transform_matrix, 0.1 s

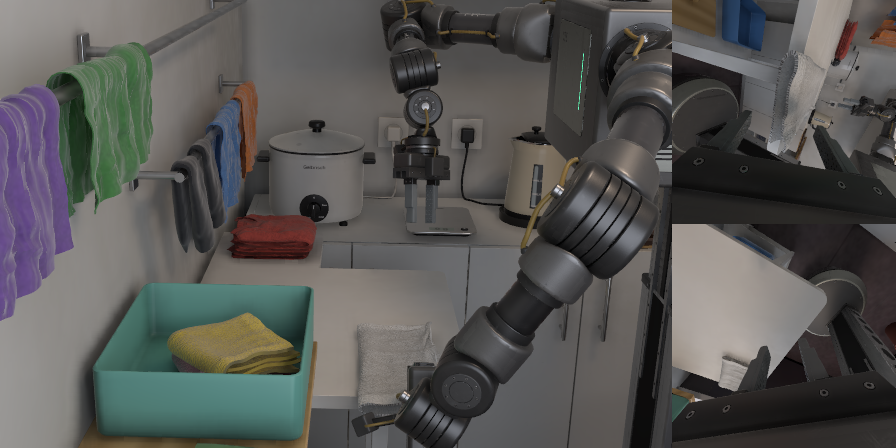R 360 -159 131, 0 31 -95, -77 -61 -19, 40. L 393 361 10, 0 -92 -40, 0 -40 92, 86. Base. Camera 497 1540 645, 2 -95 -30, -100 -2 1
right matrix: 0.640 -0.769 -0.004 0.360 -0.731 -0.610 0.306 -0.159 -0.238 -0.193 -0.952 0.131; gripper: 0.040
left matrix: 1.000 0.001 0.002 0.393 0.003 -0.402 -0.916 0.361 0.000 0.916 -0.402 0.010; gripper: 0.086
base: 0.000 0.000 0.000

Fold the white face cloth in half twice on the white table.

right matrix: 0.640 -0.769 -0.004 0.360 -0.731 -0.610 0.307 -0.159 -0.238 -0.193 -0.952 0.131
left matrix: 1.000 0.003 0.002 0.392 0.003 -0.391 -0.920 0.331 -0.002 0.920 -0.391 0.011; gripper: 0.075
